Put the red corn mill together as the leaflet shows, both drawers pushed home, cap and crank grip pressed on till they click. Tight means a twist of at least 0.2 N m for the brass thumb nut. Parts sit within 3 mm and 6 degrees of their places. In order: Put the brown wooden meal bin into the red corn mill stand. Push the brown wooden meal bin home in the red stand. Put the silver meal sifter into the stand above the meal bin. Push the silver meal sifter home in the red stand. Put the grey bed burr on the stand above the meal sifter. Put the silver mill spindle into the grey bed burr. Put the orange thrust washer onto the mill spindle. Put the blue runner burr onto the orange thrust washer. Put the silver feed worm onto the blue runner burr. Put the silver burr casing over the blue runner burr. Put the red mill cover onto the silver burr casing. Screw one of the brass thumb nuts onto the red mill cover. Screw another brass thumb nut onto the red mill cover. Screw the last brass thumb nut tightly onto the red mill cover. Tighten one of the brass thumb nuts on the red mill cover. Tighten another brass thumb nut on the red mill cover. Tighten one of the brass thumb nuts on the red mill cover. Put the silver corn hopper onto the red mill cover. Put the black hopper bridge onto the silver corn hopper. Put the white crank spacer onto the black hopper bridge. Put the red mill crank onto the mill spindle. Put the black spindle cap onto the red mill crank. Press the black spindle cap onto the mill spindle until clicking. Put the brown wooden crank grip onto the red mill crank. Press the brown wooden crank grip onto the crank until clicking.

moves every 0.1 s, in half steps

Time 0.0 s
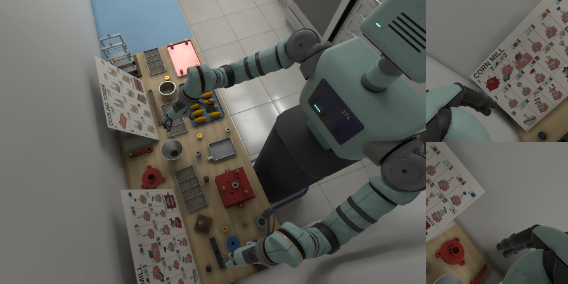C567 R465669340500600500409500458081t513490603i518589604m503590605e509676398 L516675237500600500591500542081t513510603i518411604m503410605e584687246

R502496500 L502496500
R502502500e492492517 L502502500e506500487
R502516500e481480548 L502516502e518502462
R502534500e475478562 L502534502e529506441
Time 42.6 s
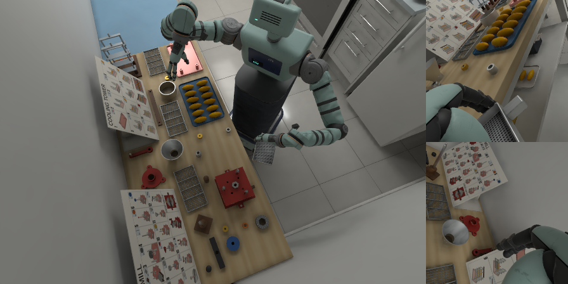C567 R462672400500600500445500417081t513490603i518589604m503590605e445677468 L560746351504599515597500474081t513515601i518411604m504411606e641733362

B539545500
B541548501
B543549501
B544549501
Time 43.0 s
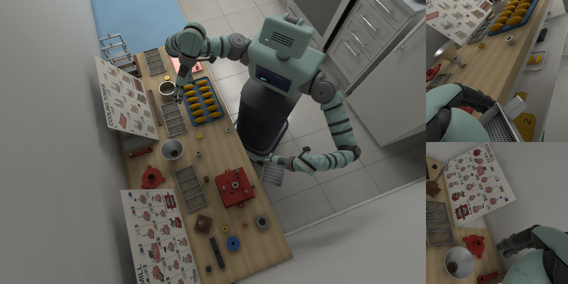C567 R470672372500600500445500417081t513490603i518589604m503590605e452677442 L567747324504599515597500474081t513515601i518411604m504411606e648733336

B543549501
B541547501
B538544501
B534539501
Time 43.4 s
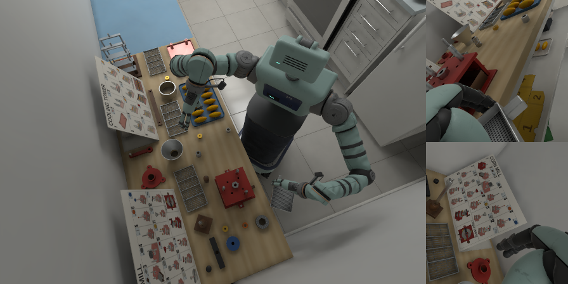C567 R477672345500600500445500416081t513490603i518589604m503590605e459677415 L575747297504599515597500474081t513515601i518411604m504411606e656733309

B529534500
B524528500
B518521500
B512513500
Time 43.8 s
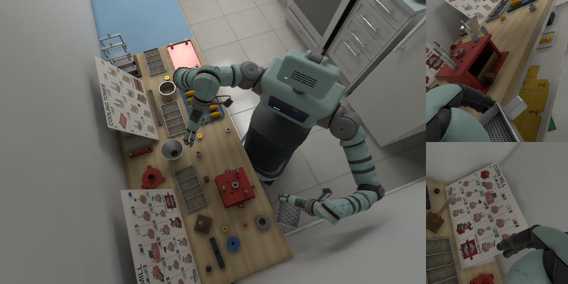C567 R481672330500600500445500416081t513490603i518589604m503590605e464677399 L579747283504599515597500474081t513515601i518411604m504411606e661733293

B505505500
hold
hold
hold
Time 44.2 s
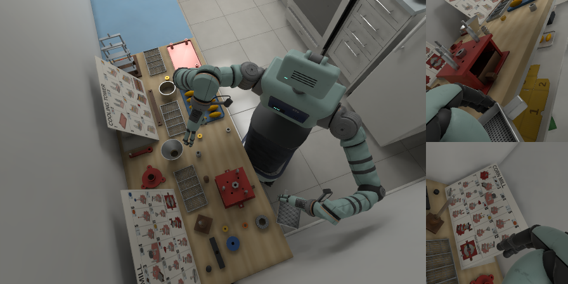C567 R481672331500600500445500416081t513490603i518589604m503590605e464677397 L579746283504599515597500474081t513515601i518411604m504411606e661733291

hold
hold
hold
hold
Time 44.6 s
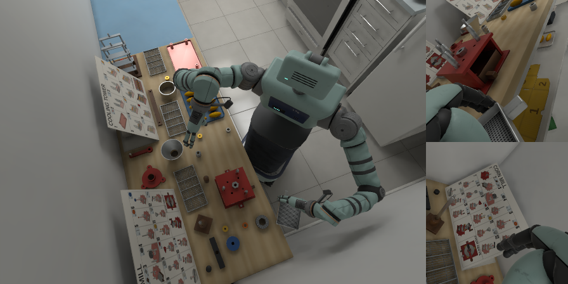C567 R481672330500600500445500416081t513490603i518589604m503590605e464677397 L579747282504599515597500474081t513515601i518411604m504411606e661733291

hold
hold
L496496514500510500500
L493494529500520500500
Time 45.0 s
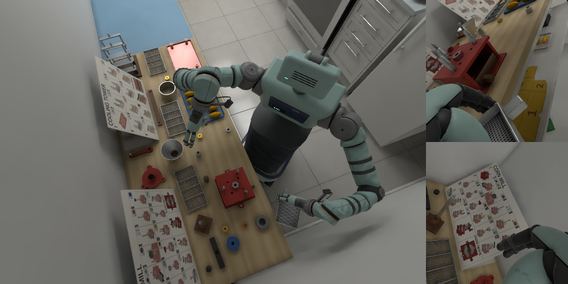C567 R481672330500600500445500416081t513490603i518589604m503590605e464677397 L579746285505599515595500469081t513515601i518411604m504411606e661733291

L490492539500528500500
L489492547500534500500t498486503i500518504m500511501
L489492549498536500500
L489492549500536500500
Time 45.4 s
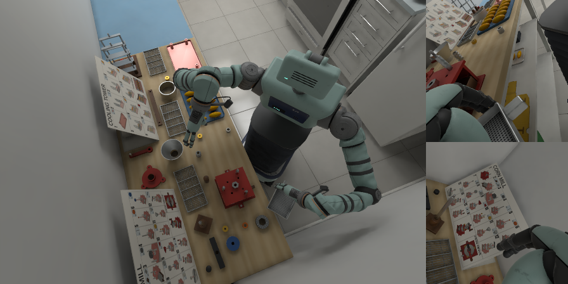C567 R481672330500600500445500416081t513490603i518589604m503590605e464677397 L576746294509599512584499446081t513516601i518411604m504411606e656732289

L489492549500534500500
L489492549500534502500e461504492
L489492549500536500500e459506491
L487492547500536500500
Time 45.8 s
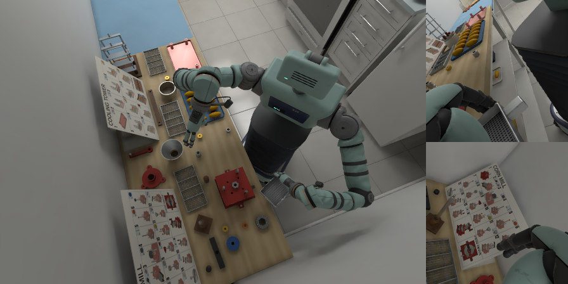C567 R481672330500600500445500416081t513490603i518589604m503590605e464677397 L573745305512599509566499425081t513516601i518411604m504411606e648732286

L487492547500536500500
L489494549500534500500
L491494549500534500500
L489494545500532500500
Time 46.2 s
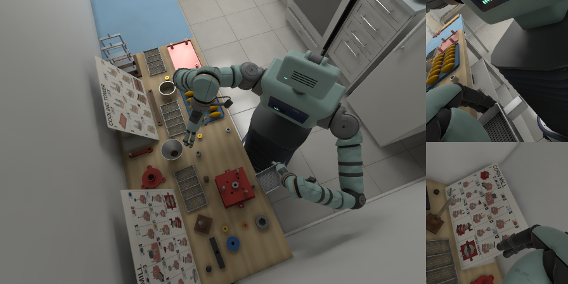C567 R481672330500600500445500416081t513490603i518589604m503590605e464677397 L571744315514599506544499410081t513516601i518411604m504411606e639731284

L483498530500524502500
L478502514500514502500
L474508499502506500500
L473510491
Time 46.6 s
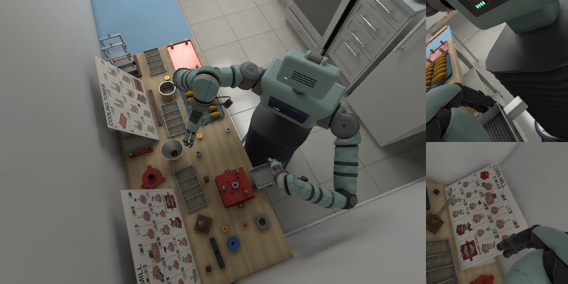C567 R481672330500600500445500416081t513490603i518589604m503590605e464677397 L565746317515599505535500406081t513516601i518411604m504411606e631731284

L483506494
hold
hold
L502496502
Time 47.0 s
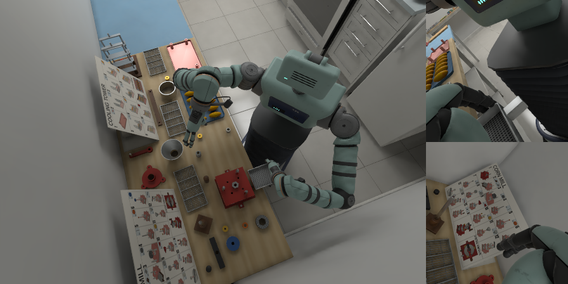C567 R481672330500600500445500416081t513490603i518589604m503590605e464677397 L563746316515599505535500406081t513516601i518411604m504411606e629732284

L500496502500498502500
L496494504501494506500
L493492505503490508500e501522510
L494492503503490506500
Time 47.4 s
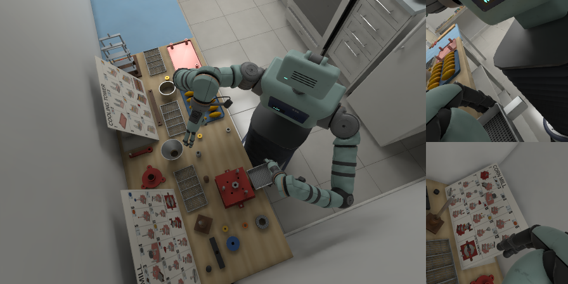C567 R481672330500600500445500416081t513490603i518589604m503590605e464677397 L562746317510599507540503408081t513516601i518411604m504411606e629734285

L494494501504494504500
L492496499502496502500
L490496499
L492496499
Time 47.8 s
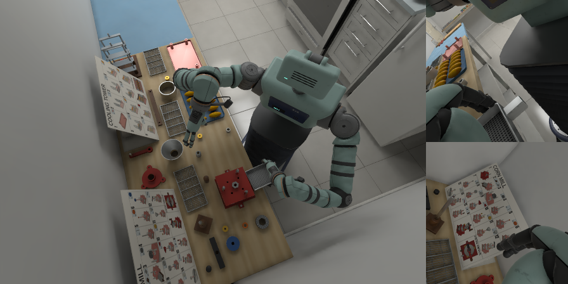C567 R481672330500600500445500416081t513490603i518589604m503590605e464677397 L560745316509599509542504409081t513516601i518411604m504411606e628735286

L494498499
L496498502
L497496506
L497496506
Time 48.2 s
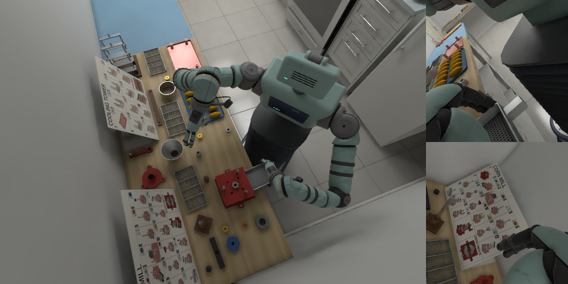C567 R481672330500600500445500416081t513490603i518589604m503590605e464677397 L559745317509599509542504409081t513516601i518411604m504411606e627735286

L498496504
L500496504
hold
hold
L500498504
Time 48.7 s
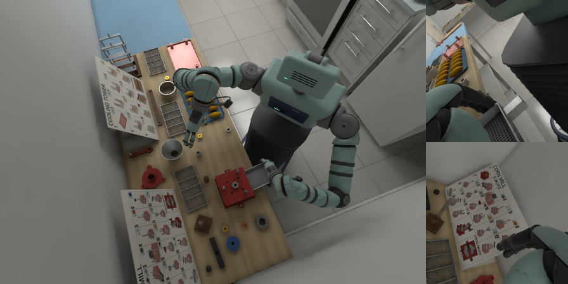C567 R481672330500600500445500416081t513490603i518589604m503590605e464677397 L558745317509599509542504410081t514516601i518411604m504411606e626735286

L498498504
L494496499500502500500
L490496497500504500500
L487496494500504502500
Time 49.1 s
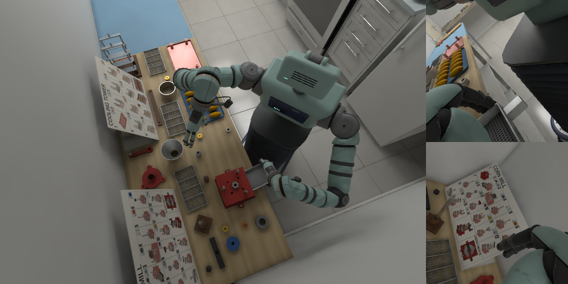C567 R481672330500600500445500416081t513490603i518589604m503590605e464677397 L557745317509599509541504409081t515516601i518411604m503412606e625735286

L489496495500504502500
L494496497
Lt493485503
hold
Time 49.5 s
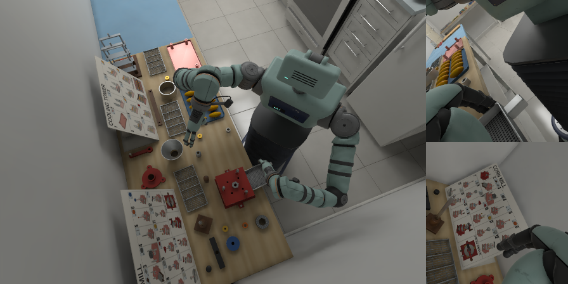C567 R481672331500600500445500416081t513490603i518589604m503590605e464677397 L555745316509599509540504409081t517516601i518411604m504412606e623734286

Lt491485503i500518504
hold
L506498501
L516498504t490484503
L521498508
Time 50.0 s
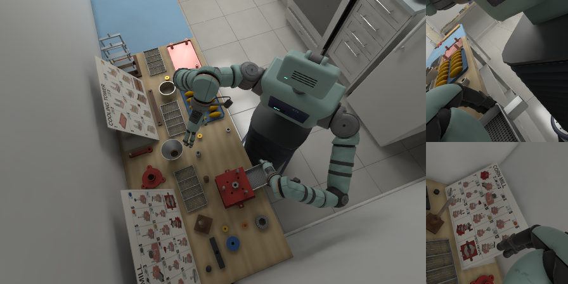C567 R481672330500600500445500416081t513490603i518589604m503590605e464677397 L557745316509599508540504409081t514516601i518411604m503412606e625734286

L523496511
L523496513
L521496510
L513496506
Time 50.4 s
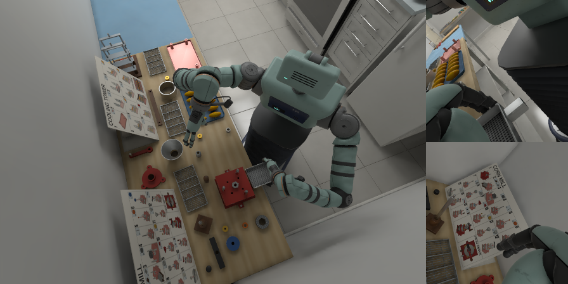C567 R481672330500600500445500416081t513490603i518589604m503590605e464677397 L561745318508599508540504409081t509516600i519411604m504411606e629735286

Lt499485503m500511501
hold
Lt501485504
hold
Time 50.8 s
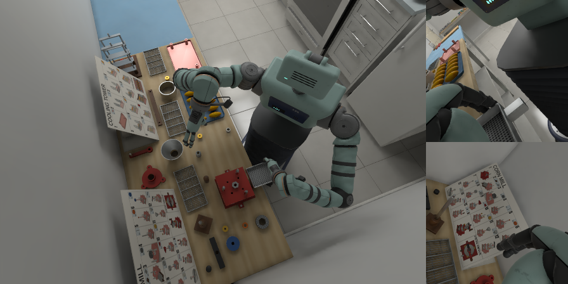C567 R481672330500600500445500416081t513490603i518589604m503590605e464677397 L562745318509599509540504408081t509516600i519411604m504411606e629735286

L502498502496494498500t502485504
L502498500495488493500
L500496498494488495500
L496496498496494498500t501485504m499509501
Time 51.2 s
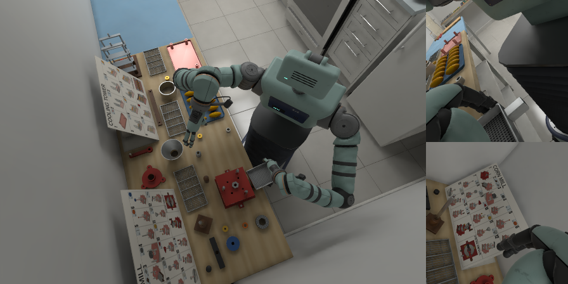C567 R481672330500600500445500416081t513490603i518589604m503590605e464677397 L562745318511599506546500411081t512517600i519412605m504412606e630733285

L492496497e488504503
L492496497500498500500
L494496499
L494496501
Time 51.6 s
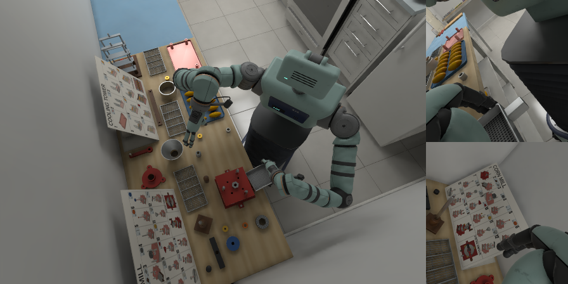C567 R481672330500600500445500416081t513490603i518589604m503590605e464677397 L560745317512599506547500412081t513517601i519412605m504412606e628734285

L496498504
L497498506t501485503i499516503
L497496506
L498496504
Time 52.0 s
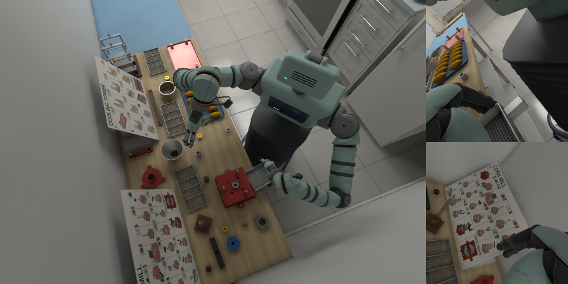C567 R481672330500600500445500416081t513490603i518589604m503590605e464677397 L559745318512599506547500412081t514516601i518411604m504412606e626734286

hold
Lt498486503i499518504m500511501
L502496502
hold
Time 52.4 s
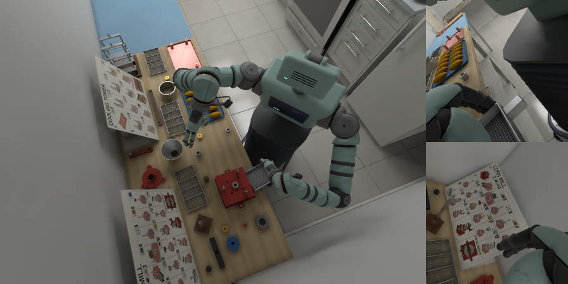C567 R481672330500600500445500416081t513490603i518589604m503590605e464677397 L558745318512599506547500412081t515516601i517411604m503412606e626734286

hold
L500498504
L499498506t497485503i500518504
L500496504
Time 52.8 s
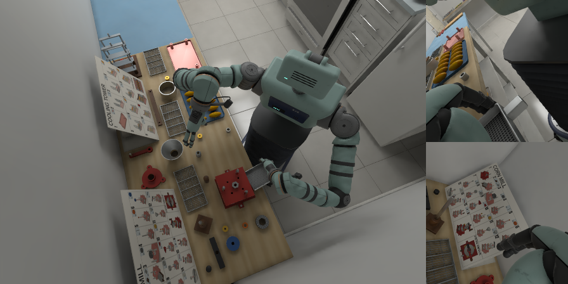C567 R481672330500600500445500416081t513490603i518589604m503590605e464677397 L558745318512599506547500412081t515516601i517411604m503412607e626734286

L498496502
L494496499500502500500
L490496497t496485503
L487498494500502502500
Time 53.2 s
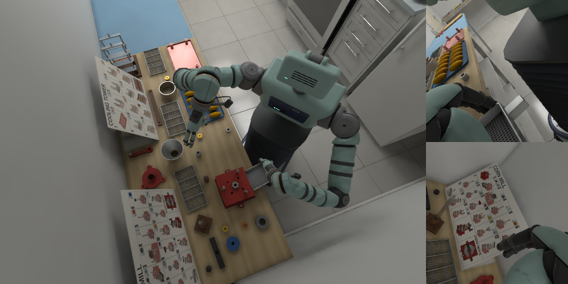C567 R481672330500600500445500416081t513490603i518589604m503590605e464677397 L557745318512599506546500411081t516516601i519411604m504412607e624733286

L485498492500502502500
L489498495498502500500t492484503m499509500
hold
L492498501
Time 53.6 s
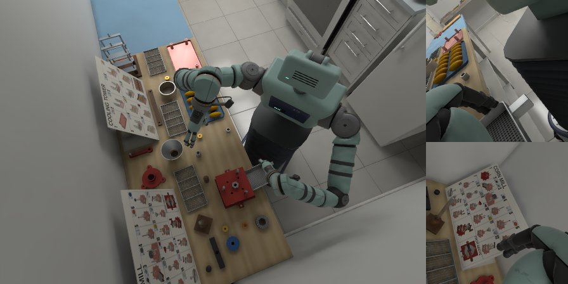C567 R482672330500600500445500416081t513490603i518589604m503590605e465677396 L556745317512599506545500411081t518517600i520413605m504413606e623733286

hold
Lt489484503i498515503m500508501
L498498502
L500498502
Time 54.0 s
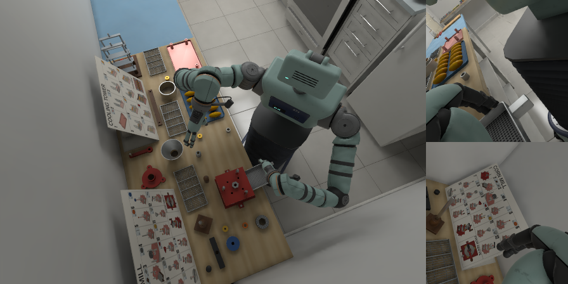C567 R481672330500600500445500416081t513490603i518589604m503590605e464677396 L556745317512599505545500411081t517517600i520413605m505413606e623733285

L502498502500500500500
L504496502
L504496502500502502500
L504496500502504504500
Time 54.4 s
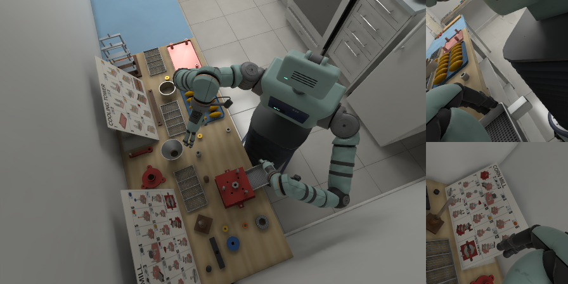C567 R481672330500600500445500416081t513490603i518589604m503590605e464677397 L557745316511599506545500411081t514517600i519413605m504412606e624733285

L506496499503506506500t492484503m502510500
L506496497503506506500
L504498498502504504500
hold
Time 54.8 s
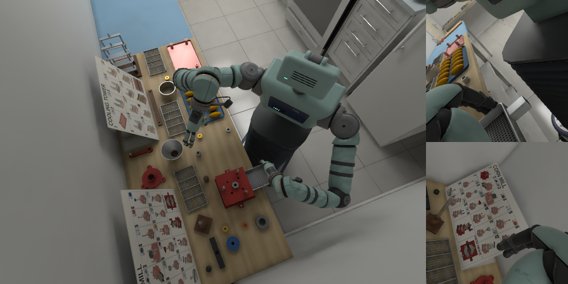C567 R481672330500600500445500416081t513490603i518589604m503590605e464677397 L557745315508599507543503410081t511517600i518413605m505412606e626734286

Lt496484503
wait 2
L504496504500502502500t497484503i499515503m500510501
L506494505498502504500
L504494502497502506500t498484503
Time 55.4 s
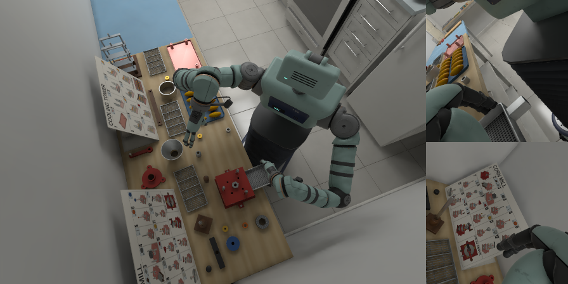C567 R481672330500600500445500416081t513490603i518589604m503590605e464677397 L558745316507600507543503410081t511516600i518412605m504412606e627735286

L504496502497502506500
L504496502497502506500
hold
L502496502500502502500
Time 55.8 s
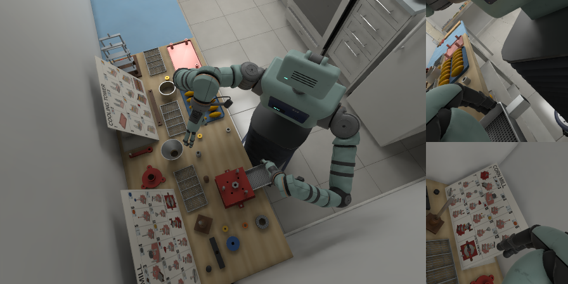C567 R481672330500600500445500416081t513490603i518589604m503590605e464677397 L558745316503600505542503409081t512516601i518412604m504411606e628736286

L502498502500502502500
Lt498485504i500517504m500511501
L502496502
hold
